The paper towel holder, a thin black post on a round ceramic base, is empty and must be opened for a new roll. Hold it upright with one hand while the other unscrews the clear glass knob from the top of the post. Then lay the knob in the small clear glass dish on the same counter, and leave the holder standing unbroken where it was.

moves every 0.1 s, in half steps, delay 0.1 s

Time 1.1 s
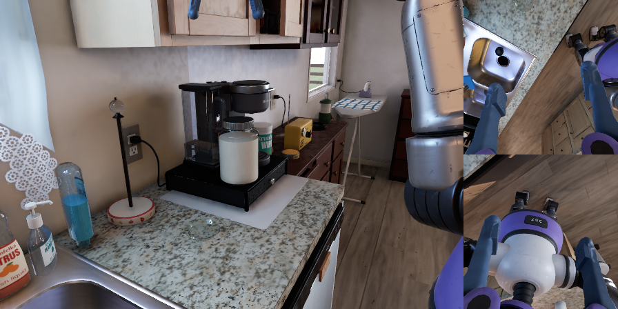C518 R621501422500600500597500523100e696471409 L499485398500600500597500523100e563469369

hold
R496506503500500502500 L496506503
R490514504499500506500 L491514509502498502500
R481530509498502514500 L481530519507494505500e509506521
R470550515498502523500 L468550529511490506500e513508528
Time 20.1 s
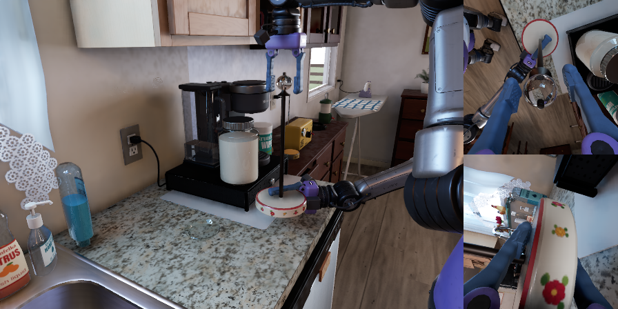C518 R527601448400500497500600500026e654567439 L533524444500600500432500573057e590477388

L500500500500610500500e500502502
L502500500500610500500e495498495
L502500498500610500500
L500498498500606500500
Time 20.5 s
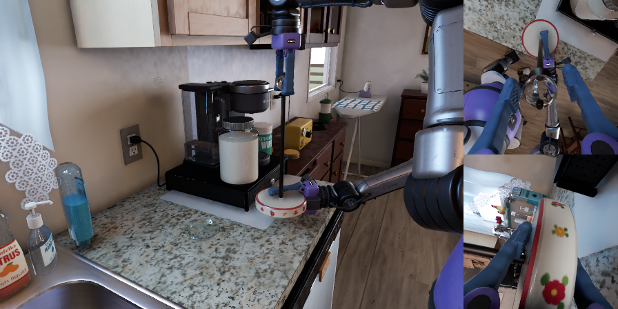C518 R527601448400500497500600500026e654567439 L533524444500600500508500600057e588476386

L500498498500594500500
L502498500500574500500e486490486
L502500500500542500500
hold
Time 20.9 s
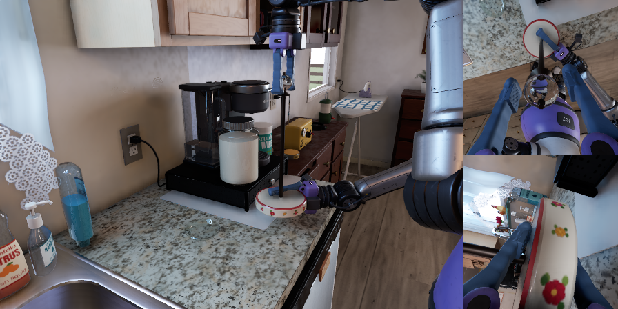C518 R527601448400500497500600500026e654567439 L533524444500600500558500581057e585473383

hold
L500498500500500500460
L500498500500500500460
L500500500500500500460
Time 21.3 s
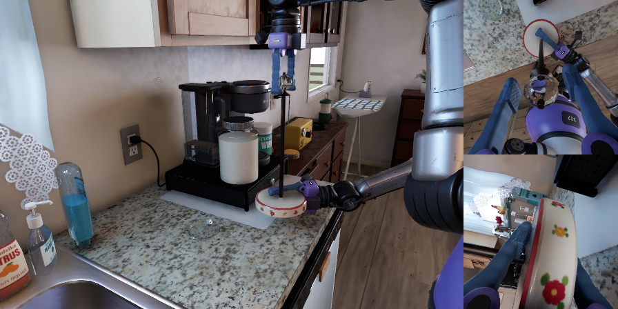C518 R527601448400500497500600500026e654567439 L533524444500600500559500581050e584473383

L502500498500500500460
L502500498500500500468
hold
hold
hold
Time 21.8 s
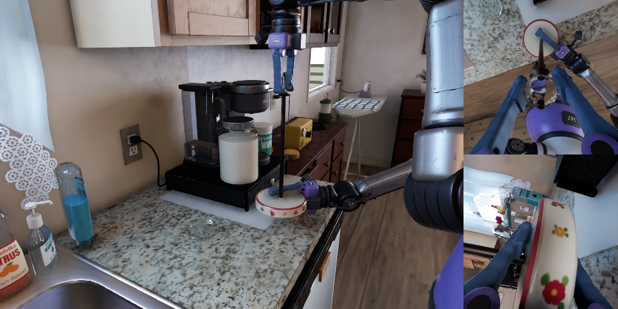C518 R527601448400500497500600500026e654567439 L533524444500600500559500581031e585473383

L500500500500484500500
L500500500500464500500
L500498500500434500500
L502498500500410502500
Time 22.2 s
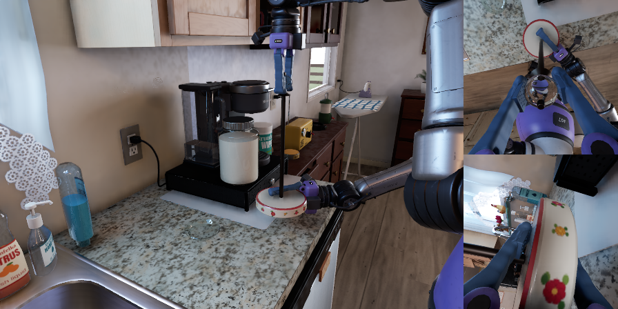C518 R527601448400501497501600500026e654567439 L533524444501600500536500593031e587475385

L502498500500396502500
L502498500500392500500
L500498500500390500500
L500498500500390502500
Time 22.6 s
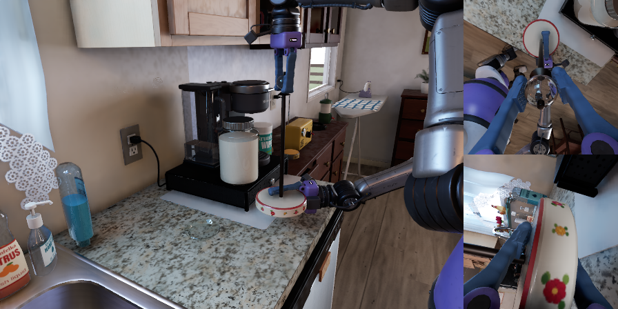C518 R527601448400500497500600500026e654567439 L533523444501600499457501590031e592480391

L500498500500390502500e512512514
L502498500502390502500e504502501
L500498498502390502500e502500498
L500498500500390502500e502500500
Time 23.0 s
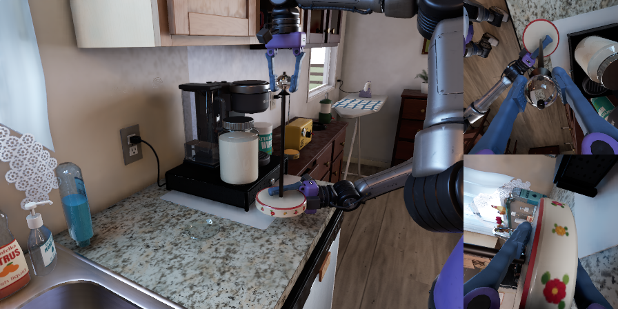C518 R527601448400500497500600500026e654567439 L533523444501600500405501530031e594482393

L500496500500390502500e502500502
L500498500500390502500e502500500
L500498500500390502500e499498496
L500496500500390502500e502500500
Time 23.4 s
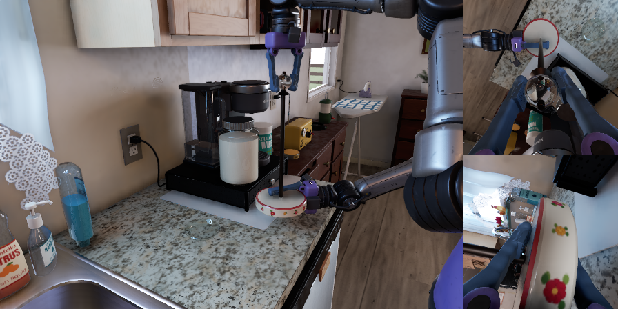C518 R527601448400501497501600499026e654567439 L533523444501600500414501449031e593481393

L500496498500390502500e502502502
L502496500500390500500e500498500
L502496500500390500500e500500502
L500496500500390500500e500502502
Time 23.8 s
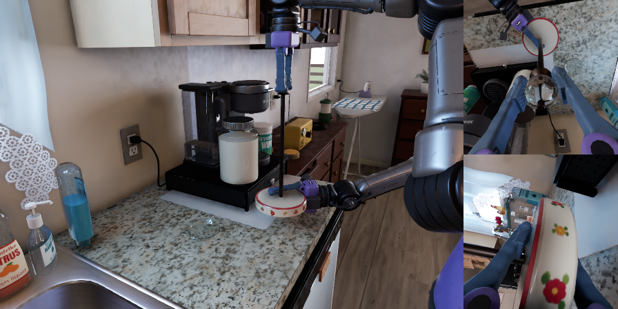C518 R527600448400501497501600500026e654567439 L533523444500600500479500402031e594482393

L500496500500390500500e498498498
L500496500500390500500e497496494
L500496498502390500500e502500500
L500496498502390502500e502500500
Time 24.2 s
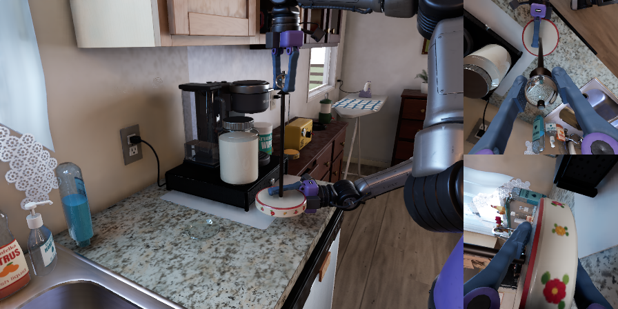C518 R527600448400501497501600500026e654567439 L533523444501600500558499418031e594482394

L500494500500390502500e499498496
L500494500500390502500e502502500
L500494500500390502500e504500499
L502496500500390502500e502498498
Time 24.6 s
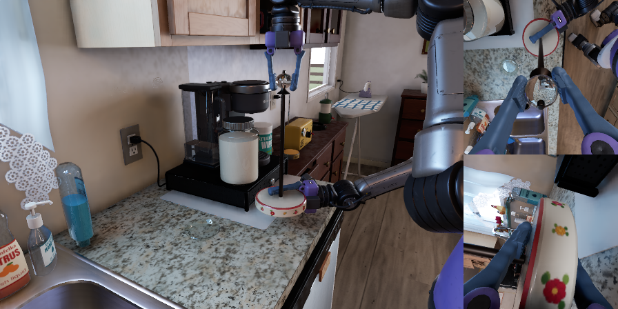C518 R527600448400501497501600500026e654567439 L533523444501600499599499488031e593482394

L500496500500394502500e502500500
L500494498500400502500e502502502
L500494498500426502500e502500500
L502496500500452502500
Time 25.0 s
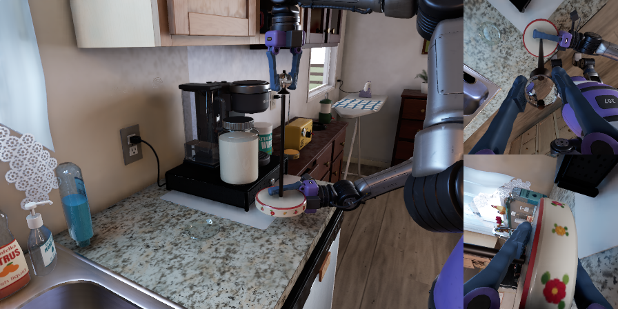C518 R527600448400500497500600500026e654567439 L533522444500600500584500555031e594482394

L502494500500476500500
hold
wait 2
L500496498500500500527
hold
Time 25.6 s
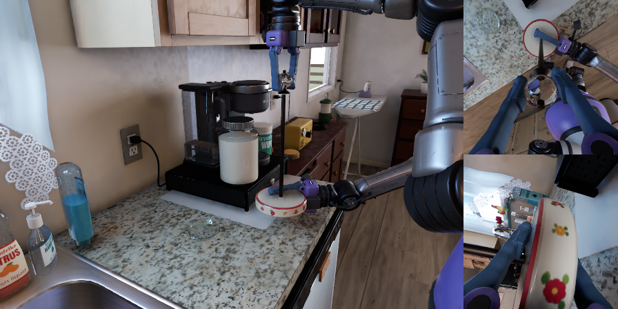C518 R527600448400500497500600500026e654567439 L533522444500600500577500563031e594482394

hold
L502496500
hold
hold
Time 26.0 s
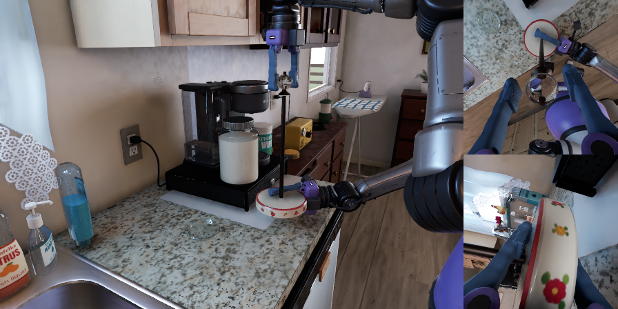C518 R527601448400500497500600500026e654567439 L533522444500600500577500563058e594482394

L502502500500508500500
L502500500500522500500e496492490
L500500498500546500500
L500500498500576500500
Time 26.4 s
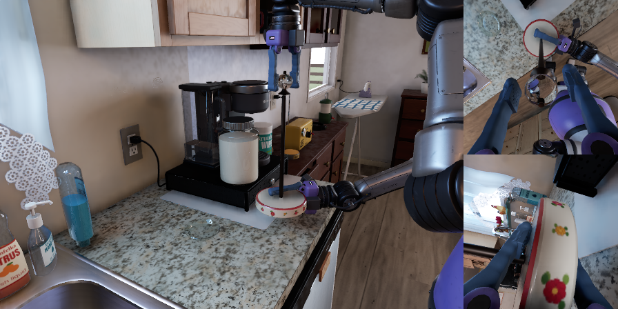C518 R527601448400500497500600500026e654567439 L533522444500600500585500553058e593481393

L500500498500596500500e484480474
L502500500500606500500
L502500500502608500500
L502500500500608500500e494494491
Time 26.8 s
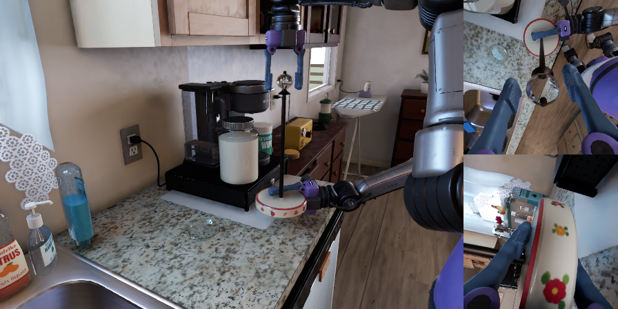C518 R527601448400500497500600500026e654567439 L533522444500600500599500483058e590477388

L500500500500610500500e500500498
L500500500500610500500e502500500
L500500500500610500500e502500502
L502500498500610500500e502502500
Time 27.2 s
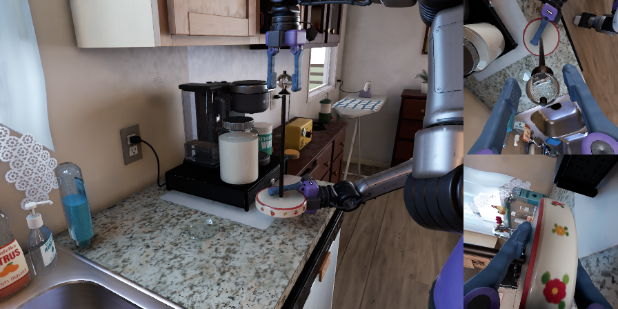C518 R527601449400500497500600500026e654567439 L533522444500600500554500416058e589477388

L502500500502610500500e502500498
L502500500502610500500e502500498
L500500498500610500500e497498496
L502500498500610500500e500500500
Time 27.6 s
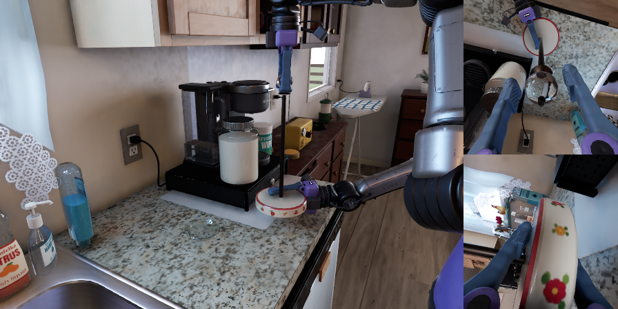C518 R527601448400500497500600500026e654567439 L533523444500600500475500403058e589477387

L500498500500610500500e502500502
L500500500500610500500e502500502
L500500500500610500500e497498496
L502500500500610500500e502502500
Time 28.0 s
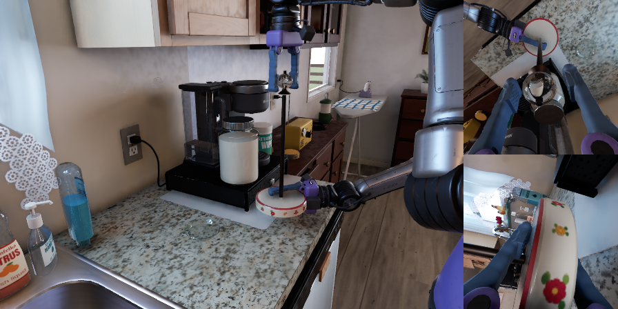C518 R527601448400500497500600500026e654567439 L533523444500600500411500453058e589477388

L502500498500610500500e502502500
L502500500500610500500e502500500
L500500500502610500500e502500502
L500500500500610500500e502502502
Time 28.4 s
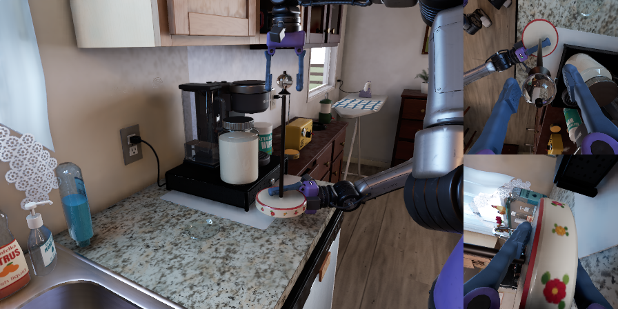C518 R527601448400500497500600500026e654567439 L533523444500600500406500534058e590477388

L502500498500608500500e498500498
L502500500500608500500e500500498
L500500498500610500500e500500502
L500500500500610500500
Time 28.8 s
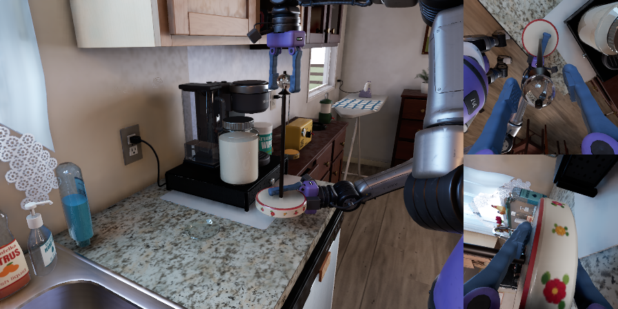C518 R527601448400500497500600500026e654567439 L533523444500600500461500592058e590477388

L500500500500608500500
L500498498500604500500
L502500498500586500500
L502500500500560500500e490494489
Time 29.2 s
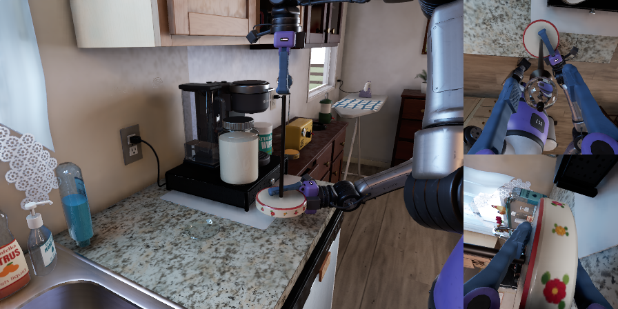C518 R527601448400500497500600500026e654567439 L533523444500600500538500592058e585473383

L502500500500534500500
hold
hold
L500498500
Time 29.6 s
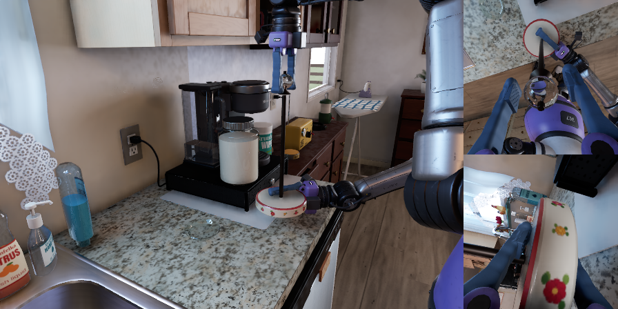C518 R527601448400500497500600500026e654567439 L533523444500600500558500582058e584473382

L500498500500500500460
L500500500500500500460
L502500500500500500460
hold
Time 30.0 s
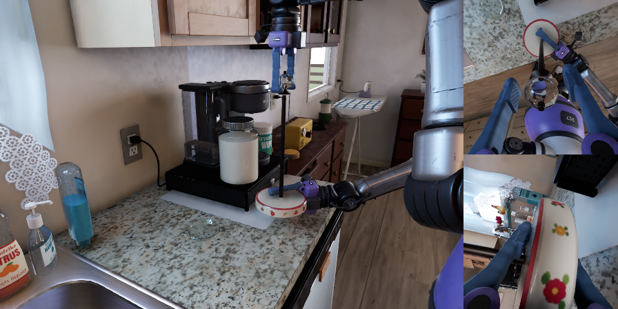C518 R527601448400500497500600500026e654567439 L533523444500600500557500582053e584473383

L502500500500500500460
L500500498500500500490
L500500498500500500490
L500498498502500500490
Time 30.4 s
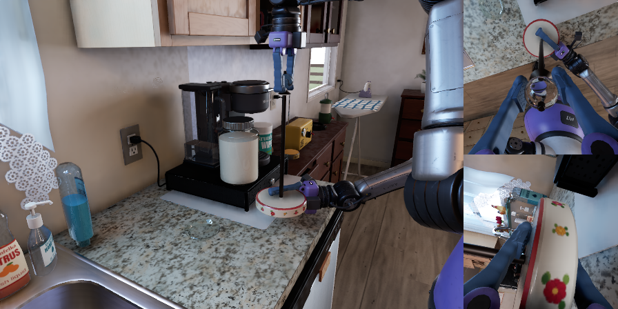C518 R527601448400500498500600500026e654567439 L533523444500600500558500582031e584473383

hold
hold
hold
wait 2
L502500500500484500500
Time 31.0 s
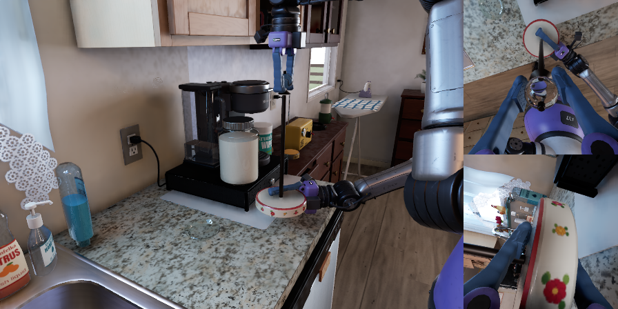C518 R527601448400500497500600500026e654567439 L533523444500600500558500582031e584473382

L502498500500466500500
L502498500500438500500
L500498500500412500500
L500498500500398500500
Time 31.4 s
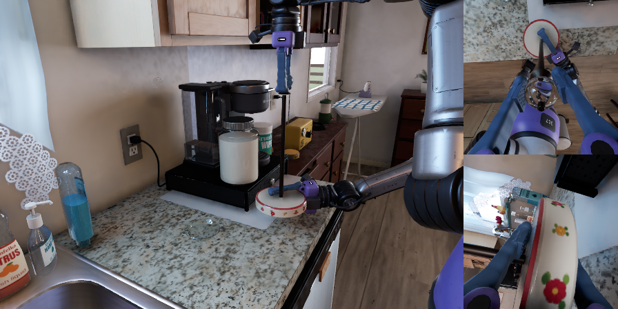C518 R527601448400500497500600500026e654567439 L533523444500600500516500599031e588476386

L502498500500394500500
L502498500500392502500
L500498500500390502500
L500498500502390502500e515518520
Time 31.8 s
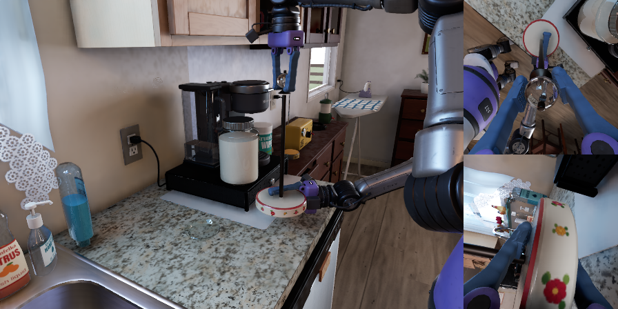C518 R527601448400500497500600500026e654567439 L533523444500600499439501579031e593481393

L500498500502392502500e507506507
L500496500502390502500e501498496
L500496500502390502500e499496494
L500496500500390502500e504500499
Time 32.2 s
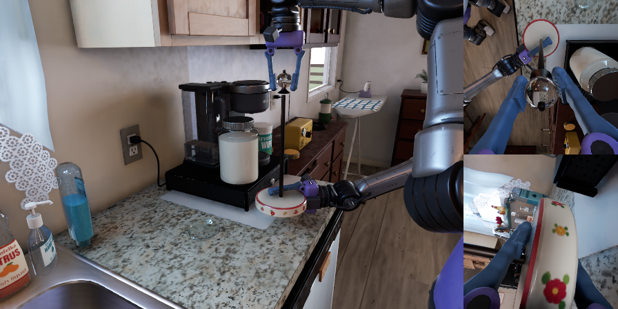C518 R527601448400501497501600499026e654567439 L533523444501600500400501509031e593482393

L500496500500390502500e504500499
L502498500500390502500e500498498
L502500498500390500500e502502502
L500498498500390500500e500502502
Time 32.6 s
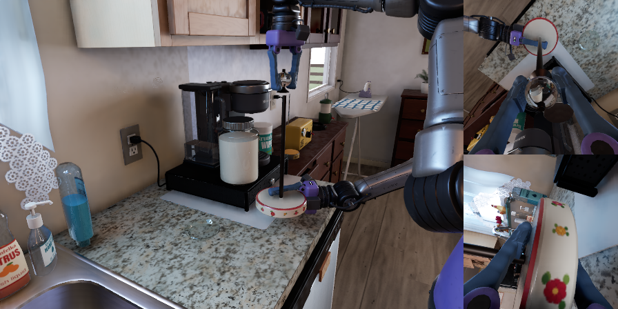C518 R527601448400500497500600500026e654567439 L533522444500600500426500432031e594482393

L500498500500390500500e498498498
L502498500500390500500e500500502
L502498500500390500500e500500502
L502498500500390500500e498498498
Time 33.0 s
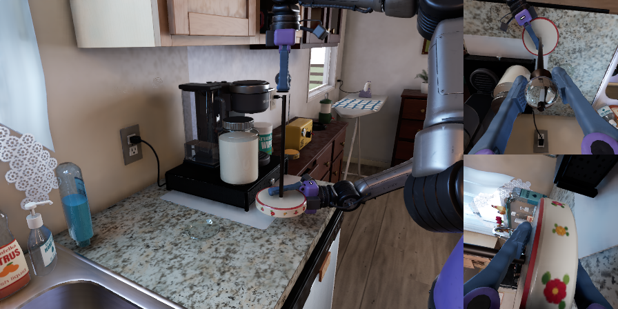C518 R527601448400500497500600500026e654567439 L533522444500600500500500400031e594482394

L500498500500390500500e498500498
L500498498500390500500e500500500
L500498498500390500500e500500500
L502498500500390500500e500500500
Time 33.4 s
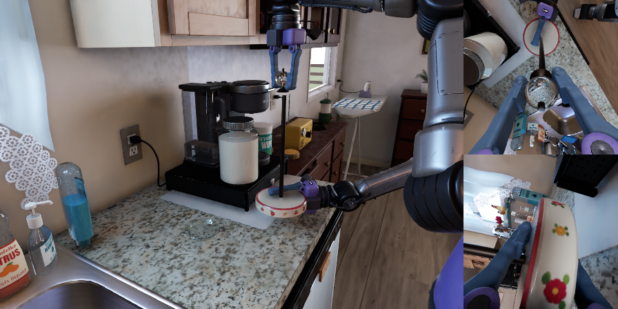C518 R527601448400500497500600500026e654567439 L533522444500600500574500433031e594482393

L502498500500390500500e500500500
L502498500500390500500e500500500
L500498500500390500500e500500500
L500498500500394500500e498500500
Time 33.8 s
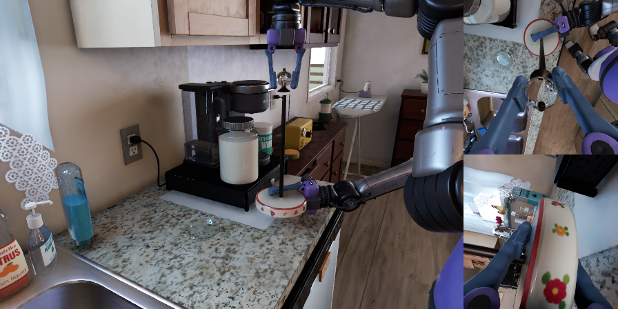C518 R527601448400500497500600500026e654567439 L533521444500600500600500509031e594482394

L500498498500404500500e500500500
L502498498500428500500
L502498500500454500500
L502500500500478500500
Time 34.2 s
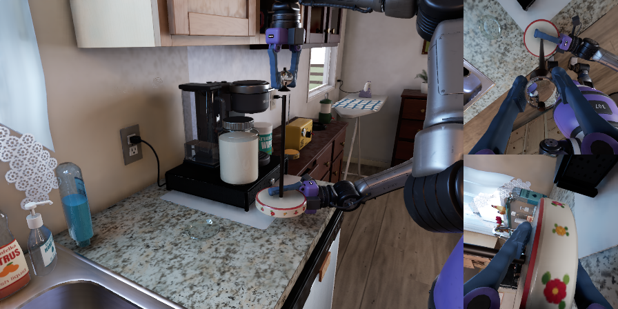C518 R527601448400500497500600500026e654567439 L533521444500600500580500561031e594483395

L502500500500492500500
Le497496494
hold
hold
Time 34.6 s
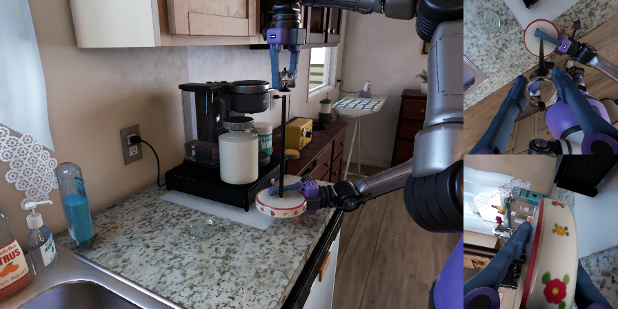C518 R527601448400500497500600500026e654567439 L533521444500600500577500563031e594483394

L491494497502502502500
L477488494504504501500
L453486487509506505500
L432492483513506506500
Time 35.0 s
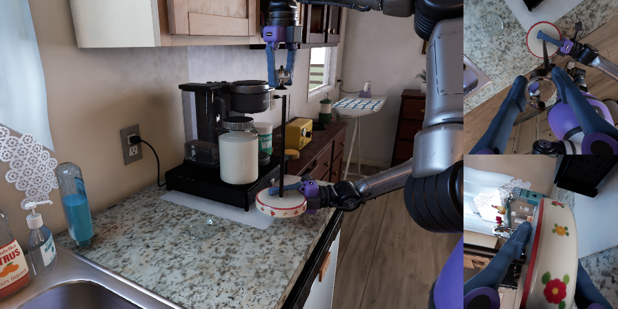C518 R527601448400500497500600500026e654567439 L528519443498600504579499561031e591481393

L422518480515508508500e469484487
L422550482518510511500e478486487
L435578484518510511500e491494493
L451592488518510511500e495498497
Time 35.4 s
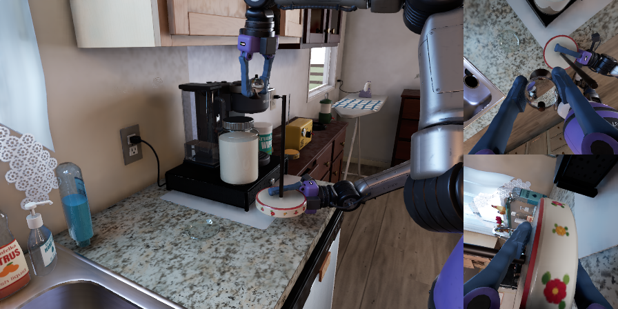C518 R527601448400500497500600500026e654567439 L512529439493598517583496555031e586479391

L458598491518510511500e491498497
L460600492518510511500e479496497
L458600491518510511500e465494496
L458600491520510511500e450492492
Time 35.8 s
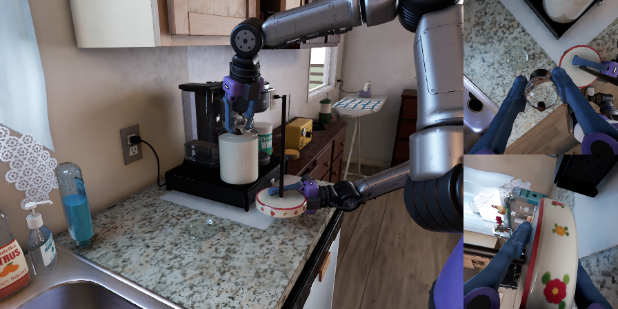C518 R527601448400500497500600500026e654567439 L502551437487594531588496548031e581478391

L460598490520510511500e441498499
L460598490518508509500e437512514
L460598490518508509500e433524525
L460598492518510511500e428534530
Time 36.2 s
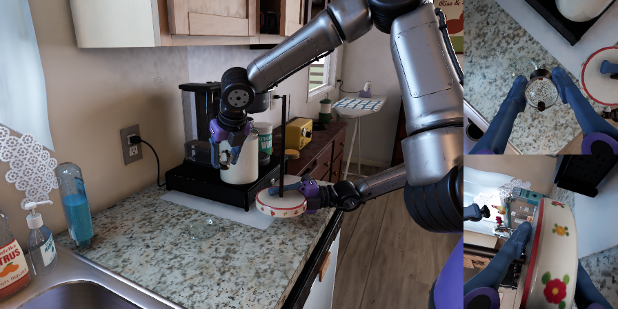C518 R527601448400500497500600500026e654567439 L493573436484588545591496541031e567480393

L458598491520510511500e415538524
L458594491520510511500
L462586492520510511500
L468574493518510511500
